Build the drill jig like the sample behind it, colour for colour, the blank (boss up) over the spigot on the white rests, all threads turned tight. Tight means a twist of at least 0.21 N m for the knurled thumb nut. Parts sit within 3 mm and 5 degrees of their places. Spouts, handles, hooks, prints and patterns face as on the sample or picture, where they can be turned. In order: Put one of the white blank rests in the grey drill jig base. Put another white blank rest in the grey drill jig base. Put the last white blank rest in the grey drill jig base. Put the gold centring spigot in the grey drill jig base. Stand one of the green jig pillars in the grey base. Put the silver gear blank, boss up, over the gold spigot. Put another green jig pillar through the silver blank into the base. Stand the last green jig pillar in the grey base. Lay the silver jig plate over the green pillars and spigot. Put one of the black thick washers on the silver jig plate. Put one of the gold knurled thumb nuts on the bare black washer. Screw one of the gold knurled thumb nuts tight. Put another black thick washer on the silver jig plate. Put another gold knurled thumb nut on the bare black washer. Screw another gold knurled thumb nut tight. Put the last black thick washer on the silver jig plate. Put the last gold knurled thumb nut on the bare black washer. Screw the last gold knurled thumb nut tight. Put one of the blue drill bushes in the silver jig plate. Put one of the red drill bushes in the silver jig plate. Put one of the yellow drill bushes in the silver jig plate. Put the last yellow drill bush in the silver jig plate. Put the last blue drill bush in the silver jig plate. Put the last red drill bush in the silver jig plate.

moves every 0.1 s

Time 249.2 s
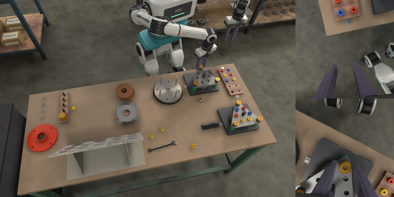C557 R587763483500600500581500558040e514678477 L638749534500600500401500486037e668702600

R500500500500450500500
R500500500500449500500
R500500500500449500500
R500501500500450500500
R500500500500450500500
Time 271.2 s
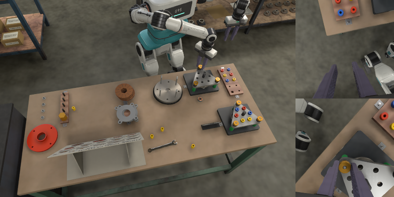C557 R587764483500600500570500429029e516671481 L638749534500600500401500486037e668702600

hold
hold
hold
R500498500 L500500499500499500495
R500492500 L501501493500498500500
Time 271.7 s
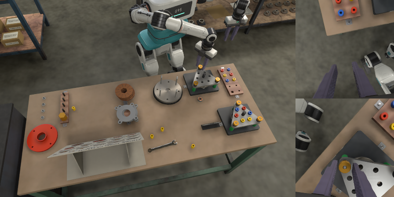C557 R587763483500600500570500429037e516671481 L638749533500600500401500485037e668702600

R499484500 L501502486500496500500
R494475499 L502504474501494500500
R486470497 L503505464500491500500
R473475494 L503506457500489499500
R461485493e462485496 L503506454500488499500
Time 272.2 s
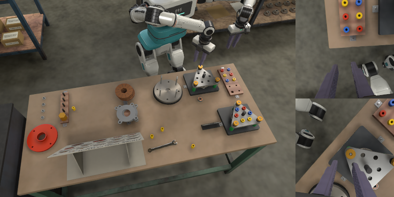C557 R578750481500600499570499429037e507664481 L640752516500600501405500470032e667703585

R454493491e456488495 L503508453499487500500
R450498490e453493495 L504511456499487500500
R449500490 L503519463499486499500
R449500490 L502528470499486499500
R449500490 L502534480499487500500
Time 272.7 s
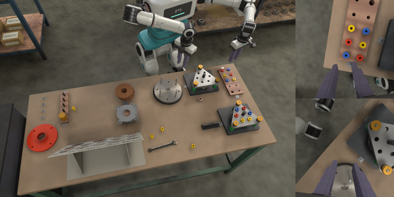C557 R551749476501600500570499429037e481661479 L642762496500600501415501447032e662705567

R449500490 L501536489499489500500
R449500491 L501529496499492499500
R449500491 L500518499499495499500
R449500490e449523507 L500508500499498500500
R450500490e449532507 Le501497501
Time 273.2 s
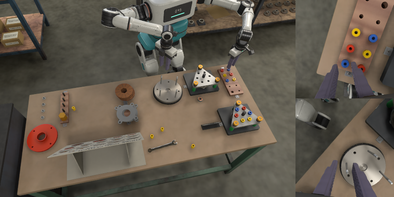C557 R523749470501600500570499429037e452668481 L642773494500600500421500438032e661711566

R451500490e453534510
R455500490e461528514
R466500493 L500500500
R479500496
R490500497
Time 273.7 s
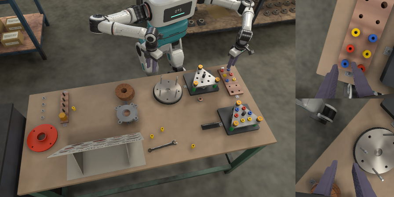C557 R505749466501600500570499429037e432682488 L642773494500600500421500438032e662710566

hold
hold
hold
L500505500
R500500500 L500511500
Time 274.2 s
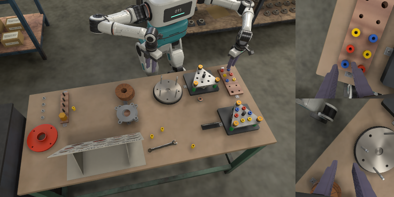C557 R504749466500600500570500429037e432682488 L642775494500600500421500438032e662710566

L500515500
L499516500
L500514500
L500511500
L500506500
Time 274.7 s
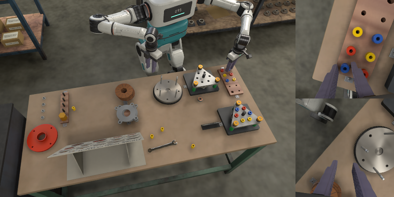C557 R504749466500600500570500429037e432682488 L642782494500600500421500438032e661713566

hold
hold
L500500500500500500468
hold
hold
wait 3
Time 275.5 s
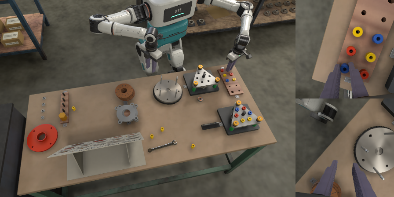C557 R504749466500600500570500429037e432682488 L642782494500600500421500438021e661713566

hold
hold
L500491500
L500481500
L499466500500501500500
L498455499500503500500
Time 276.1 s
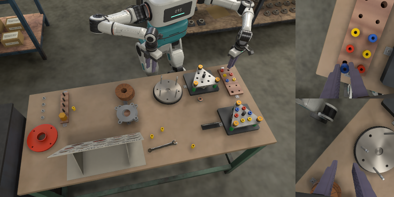C557 R504749466500600500570500429037e432682488 L642771494500600500421500439021e662710566

L494449498500505500500
L489449497501507500500
L481457494501508500500
L473468490500509500500
L463482487500508500500
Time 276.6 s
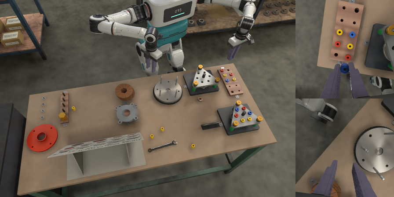C557 R504749466500600500570500429037e432682488 L632749490500600500413500451021e658700560

L455493485500507500500
L451499483500507500500
L449500482500507500500
L449501482500507501500
L449501483499507501500
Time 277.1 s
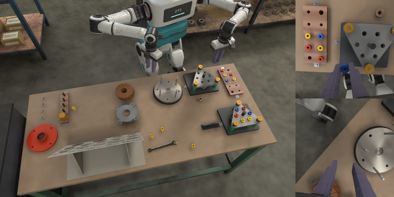C557 R504749466500600500570500429037e432682488 L604748481500600501407500463021e646698543

L449502483499507500500
L451506483500507500500
L461516487500507500500
L474525491499506501500
L487524495499505501500
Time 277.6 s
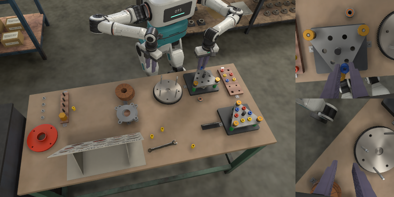C557 R504749466500600500570500429037e432682488 L584756473500600500403500475021e631700531

L495519499
L499511500500502500500
hold
hold
hold
L501503499
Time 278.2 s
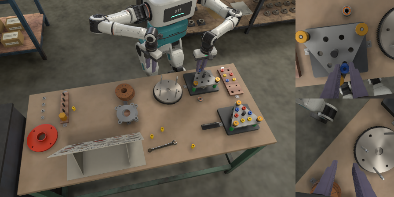C557 R504749466500600500570500429037e432682488 L583760473500600500403500478021e631703530

L501508499
L500510500
L500509500
L500509500
L500510500
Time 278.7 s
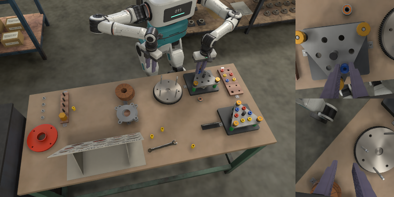C557 R504749466500600500570500429037e432682488 L583764473500600500403500478021e631705530

L500511500
L500511500
hold
L500508500500500500500
hold
hold
